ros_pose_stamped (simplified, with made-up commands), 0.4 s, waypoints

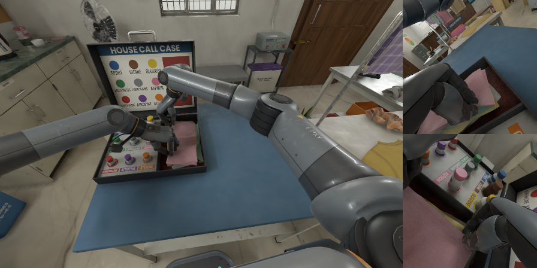R 657 16 49, -1 -20 -98, 6 98 -20, 0, tips 18 42 123, 24 55 125, 6 43 122, -14 43 56. L 489 29 48, -3 -21 -98, 5 98 -21, 0, tips 15 -34 123, 23 -47 124, 6 -48 122, -14 -43 56. Base. Head -11 46. Camera 129 -16 499, 68 -14 -72, -20 -98 0
right_pose: {position: {x: 0.6574, y: 0.0160, z: 0.0487}, orientation: {x: -0.033, y: -0.994, z: 0.103, w: 0.003}}
right_gripper: {position: 0.0000}
right_thumb: {thumb_x: 0.0175, thumb_y: 0.0424, thumb_z: 0.1232}
right_index: {index_x: 0.0242, index_y: 0.0555, index_z: 0.1248}
right_middle: {middle_x: 0.0056, middle_y: 0.0431, middle_z: 0.1221}
right_ring: {ring_x: -0.0136, ring_y: 0.0428, ring_z: 0.0562}
left_pose: {position: {x: 0.4890, y: 0.0286, z: 0.0481}, orientation: {x: -0.028, y: -0.994, z: 0.104, w: 0.010}}
left_gripper: {position: 0.0000}
left_thumb: {thumb_x: 0.0151, thumb_y: -0.0342, thumb_z: 0.1228}
left_index: {index_x: 0.0235, index_y: -0.0472, index_z: 0.1238}
left_middle: {middle_x: 0.0056, middle_y: -0.0481, middle_z: 0.1223}
left_ring: {ring_x: -0.0135, ring_y: -0.0426, ring_z: 0.0561}
base: {forward: 0.0000, left: 0.0000, turn_left: 0.000}
head: {pan: -0.200, tilt: 0.799}

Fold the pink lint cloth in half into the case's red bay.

right_pose: {position: {x: 0.6580, y: 0.0183, z: 0.0507}, orientation: {x: -0.033, y: -0.995, z: 0.090, w: 0.001}}
right_thumb: {thumb_x: 0.0170, thumb_y: 0.0374, thumb_z: 0.1221}
right_index: {index_x: 0.0247, index_y: 0.0600, index_z: 0.1243}
right_middle: {middle_x: 0.0056, middle_y: 0.0582, middle_z: 0.1251}
right_ring: {ring_x: -0.0136, ring_y: 0.0413, ring_z: 0.0608}
left_pose: {position: {x: 0.4888, y: 0.0305, z: 0.0500}, orientation: {x: -0.028, y: -0.995, z: 0.092, w: 0.008}}
left_thumb: {thumb_x: 0.0171, thumb_y: -0.0347, thumb_z: 0.1218}
left_index: {index_x: 0.0240, index_y: -0.0568, index_z: 0.1249}
left_middle: {middle_x: 0.0056, middle_y: -0.0597, middle_z: 0.1238}
left_ring: {ring_x: -0.0135, ring_y: -0.0411, ring_z: 0.0627}
